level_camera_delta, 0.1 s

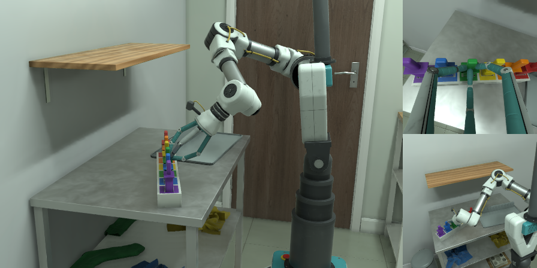R -93 466 1380, -69 72 7, 33 22 92, 11, tips 0 -14 198, 17 11 200, 1 0 194. Base. Camera 567, 0 27 96, 100 -1 0

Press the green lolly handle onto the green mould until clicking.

R501500501502500497499t500499500i501500501m499500501 B500500500
